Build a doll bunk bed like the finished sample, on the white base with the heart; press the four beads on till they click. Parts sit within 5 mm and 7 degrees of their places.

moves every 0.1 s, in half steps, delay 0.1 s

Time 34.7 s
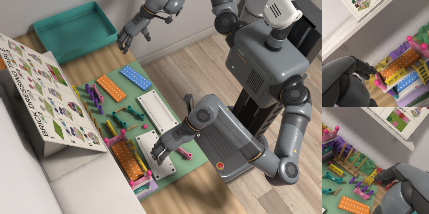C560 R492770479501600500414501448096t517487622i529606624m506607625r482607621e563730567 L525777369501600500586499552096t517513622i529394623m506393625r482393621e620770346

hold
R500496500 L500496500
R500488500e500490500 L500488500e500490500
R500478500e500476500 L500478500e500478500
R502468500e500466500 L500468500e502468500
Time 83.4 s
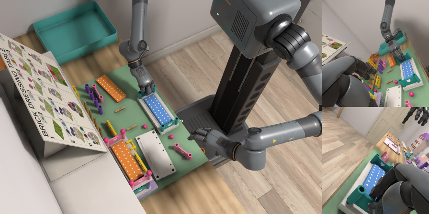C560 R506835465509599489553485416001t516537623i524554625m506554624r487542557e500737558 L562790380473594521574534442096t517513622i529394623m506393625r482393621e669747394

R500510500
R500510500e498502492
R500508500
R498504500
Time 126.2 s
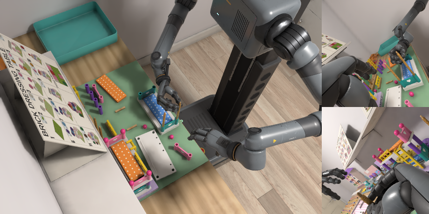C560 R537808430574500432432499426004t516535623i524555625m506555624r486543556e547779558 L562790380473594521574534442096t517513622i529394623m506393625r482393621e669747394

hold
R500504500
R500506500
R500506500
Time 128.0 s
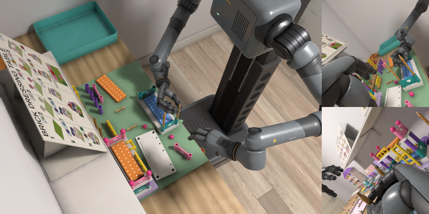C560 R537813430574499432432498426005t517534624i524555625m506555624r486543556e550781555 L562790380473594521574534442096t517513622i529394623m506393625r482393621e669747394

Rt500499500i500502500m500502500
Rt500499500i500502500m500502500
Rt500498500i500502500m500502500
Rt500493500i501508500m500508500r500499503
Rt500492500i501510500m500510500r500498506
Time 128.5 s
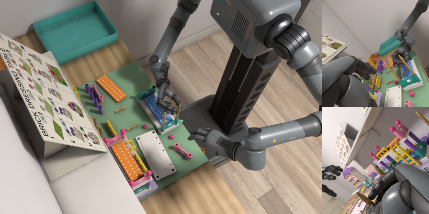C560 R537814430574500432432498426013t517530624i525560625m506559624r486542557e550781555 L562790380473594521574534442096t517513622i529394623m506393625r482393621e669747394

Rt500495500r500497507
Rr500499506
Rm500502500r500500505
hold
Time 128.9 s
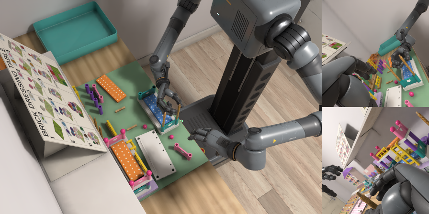C560 R537814430574500432432498426026t516525624i525568625m506567624r487540564e550781555 L562790380473594521574534442096t517513622i529394623m506393625r482393621e669747394

hold
hold
R488500511t500499500i500501500m500501500e491496508
R476500523e489494514
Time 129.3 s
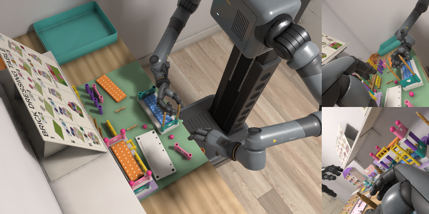C560 R537814430574499432432498426026t516525624i525568625m506568624r487540566e550781555 L562790380473594521574534442096t517513622i529394623m506393625r482393621e669747394

R463500530500504500500i500501500e495494517
R457498529500510500500e501496516
R439498522500516500500
R421498514500522498500
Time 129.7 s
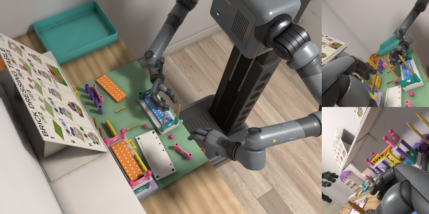C560 R526813436569500427427498431028t516524624i525569625m506569624r487540566e549780559 L562790380473594521574534442096t517513622i529394623m506393625r482393621e669747394

R409498504500526498500
R404498497500528500500
R399498494502530500500
R400496489502530500500e483502475
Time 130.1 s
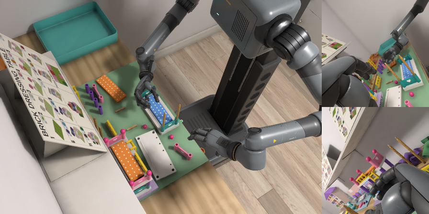C560 R505813436553500415415499447028t516524624i526569625m506569624r487540566e548781555 L562790380473594521574534442096t517513622i529394623m506393625r482393621e669747394

R401496485502530500500e479502467
R401498483500530500500e482504461
R402500481500530500500
R402502479502530500500
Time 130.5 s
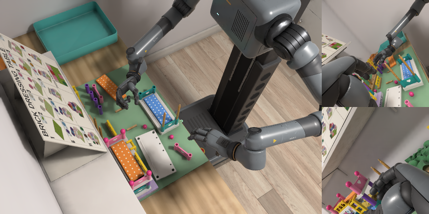C560 R485813433536500407407499464028t516524624i526569625m506569624r487540566e545781549 L562790380473594521574534442096t517513622i529394623m506393625r482393621e669747394

R404502478502530500500
R408504478502528500500
R416506478502526500500
R429510481502522500500
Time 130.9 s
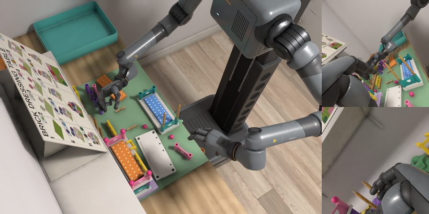C560 R464814428516501401401500484028t516524624i526569625m506569624r487540566e540781537 L562790380473594521574534442096t517513622i529394623m506393625r482393621e669747394

R448514486500518500500
R467514490500514500500
R485510495
hold
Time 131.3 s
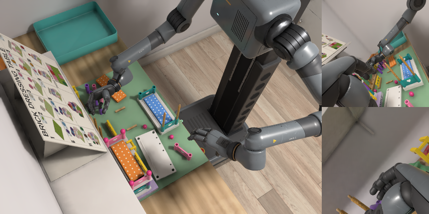C560 R454817425504501400400500496028t516524624i526569625m506569624r487540566e538780525 L562790380473594521574534442096t517513622i529394623m506393625r482393621e669747394

hold
hold
R498496480
R496490460e482488473
R497488452
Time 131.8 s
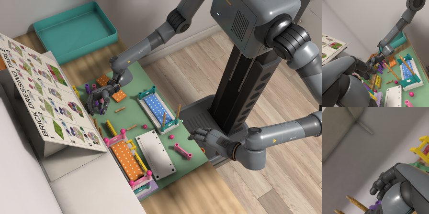C560 R453817424504501400400500496028t516524624i526569625m506569624r487540566e537779522 L562790380473594521574534442096t517513622i529394623m506393625r482393621e669747394

R498494458
R499496465
R499498474
R501500484
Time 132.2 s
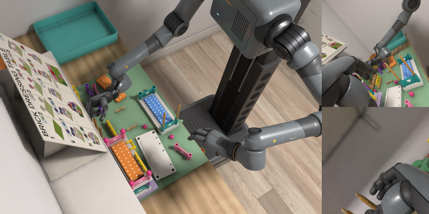C560 R453815414504501400400500496028t516524624i526569625m506569624r487540566e534775514 L562790380473594521574534442096t517513622i529394623m506393625r482393621e669747394

hold
hold
hold
R500500502t500505500i499495500m500495500
R500500502498500500500
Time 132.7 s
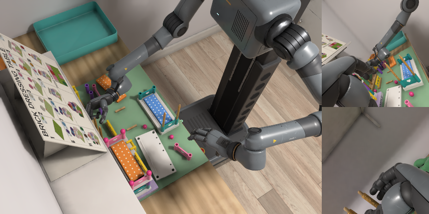C560 R453815412504501400400500496028t516524624i525569625m506569624r487540566e534775513 L562790380473594521574534442096t517513622i529394623m506393625r482393621e669747394

Rt500505500i499494500
Rt500504500i499494500m500495500
Rt500504500i499494500
Rt500504500i499494500m500495500
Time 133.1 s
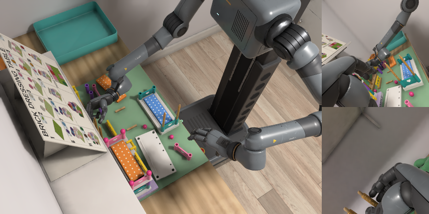C560 R453815413504500400400500496015t516530624i525561625m506562624r487540566e534775513 L562790380473594521574534442096t517513622i529394623m506393625r482393621e669747394

Rt500504500i499494500m500495500
Rt500504500i499494500m500495500
Rt501500500i500498499m500495500
Rm500495500
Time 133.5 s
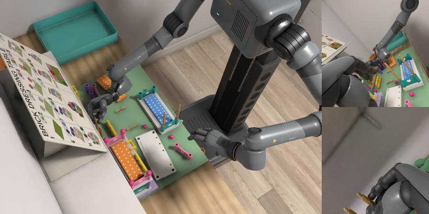C560 R453815413504500400400500496007t516533624i524556626m506557625r487540566e534775513 L562790380473594521574534442096t517513622i529394623m506393625r482393621e669747394

Rt501507498i500495498m500499499
Rt501513497i499493499m500498498r500500498
Rt501516495i499492498m500497497r500500497
Rt501514496i499491497m500496498
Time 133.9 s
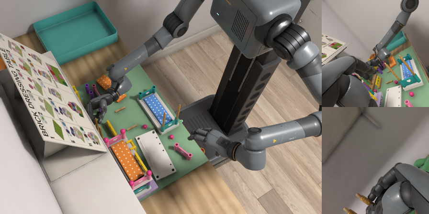C560 R453815413504500400400500496005t517534624i524555626m506556624r487540565e534775513 L562790380473594521574534442096t517513622i529394623m506393625r482393621e669747394

Rt502515495i499489496m500494497r500500497
R498490502t502518494i499487495m500492497r500500497
R500478502t502519494
R500470502i499487495r500500497
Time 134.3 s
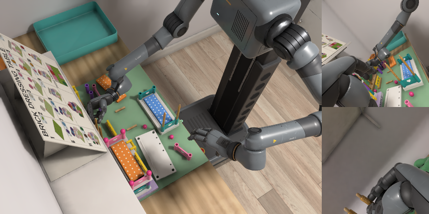C560 R453814413504500400400500496004t516535624i524555626m506556624r487540562e534775513 L562790380473594521574534442096t517513622i529394623m506393625r482393621e669747394

R501468504t502519493m500493496
R505466507500496500500
R511470516500490500500t503519493r500501498
R525472532500484500500
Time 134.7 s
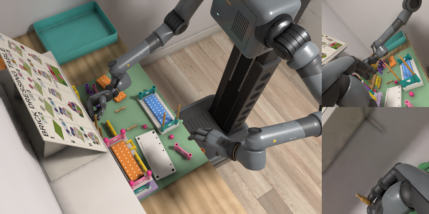C560 R453808413505501400400500495003t516535624i524555626m506556624r487540559e534777520 L562790380473594521574534442096t517513622i529394623m506393625r482393621e669747394

R538472548500478500500e478496594
R551472559500472500500r500501499e478488604
R557472570500468500500e482480604
R562474575500464500500e491478598
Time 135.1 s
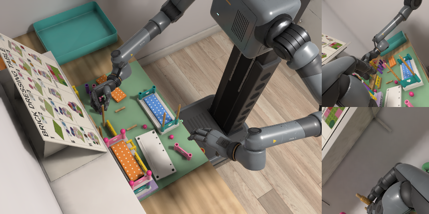C560 R461801423520501402402500480003t516535624i524555626m506556624r487542558e530776539 L562790380473594521574534442096t517513622i529394623m506393625r482393621e669747394

R564476575498462502500e499476586
R566478575498462502500
R564478577498464500500
R562482577500464500500
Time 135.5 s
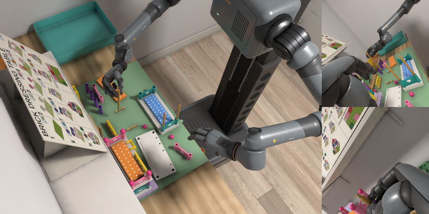C560 R478796441547501412412500453003t516535624i524555626m506556624r487542557e530770562 L562790380473594521574534442096t517513622i529394623m506393625r482393621e669747394

R562484575498464502500
R554488567498468502500e509478543
R546496556498472500500e504480532
R533504542498478500500
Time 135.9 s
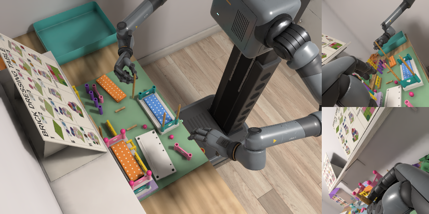C560 R491794455565501424424500435003t516535624i524555626m506556624r487542557e532766571 L562790380473594521574534442096t517513622i529394623m506393625r482393621e669747394

R522510528498484500500
R509506515i499486494m500493497r500501499
hold
R500500500
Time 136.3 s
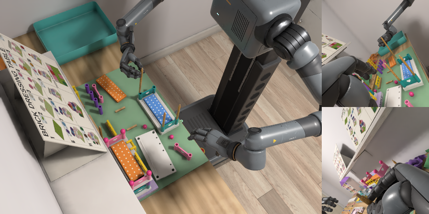C560 R496795462573501432432500427003t516535624i524554625m506556624r486543557e533765573 L562790380473594521574534442096t517513622i529394623m506393625r482393621e669747394

hold
R500502500502498500500
R496510501507500495500
R494518499511502492500
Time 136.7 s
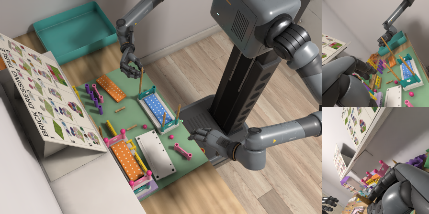C560 R496795462574501433433501426003t516535624i524554625m506556624r486543556e532764573 L562790380473594521574534442096t517513622i529394623m506393625r482393621e669747394

R496516499509500492500
R498506500504500497500
hold
hold
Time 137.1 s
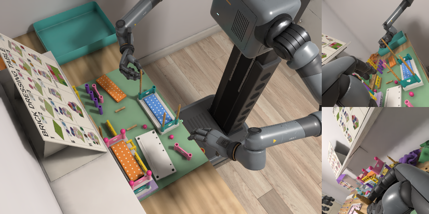C560 R496798462573501432432507427003t516535624i524554625m506556624r486543556e531764573 L562790380473594521574534442096t517513622i529394623m506393625r482393621e669747394

hold
hold
R500500500502500500500
R500502500
R500504500
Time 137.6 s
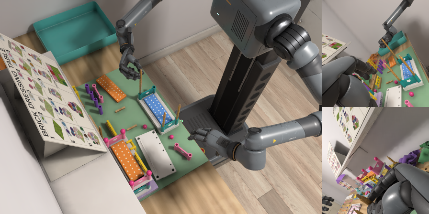C560 R496798462573502432432508427003t516535624i524554625m506556624r486543556e531764574 L562790380473594521574534442096t517513622i529394623m506393625r482393621e669747394

R500504500
R500504500
R500506500
R500506500
